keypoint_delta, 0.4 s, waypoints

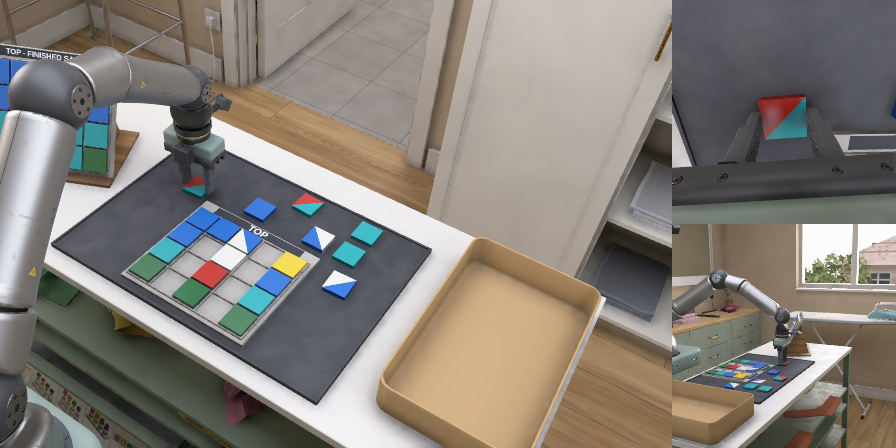R -212 933 1044, 0 100 0, 88 0 -48, 45. Base. Camera 1818, 5 70 71, 100 -7 0

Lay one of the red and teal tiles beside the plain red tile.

R501474483509501504491500498 B500500500
